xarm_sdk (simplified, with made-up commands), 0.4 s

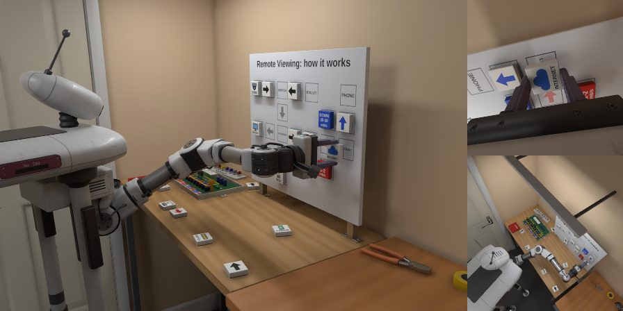R 633 -596 271, 95 -30 -2, -3 -1 -100, 49. Base. Camera -317 -1136 523, 70 68 -23, 69 -72 -3
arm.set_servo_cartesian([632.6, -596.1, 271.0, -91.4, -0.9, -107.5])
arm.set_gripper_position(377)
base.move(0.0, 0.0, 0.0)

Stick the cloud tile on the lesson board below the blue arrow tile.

arm.set_servo_cartesian([649.0, -600.9, 272.3, -90.4, -0.1, -107.3])
arm.set_gripper_position(315)
base.move(-0.2, 0.1, 0.0)
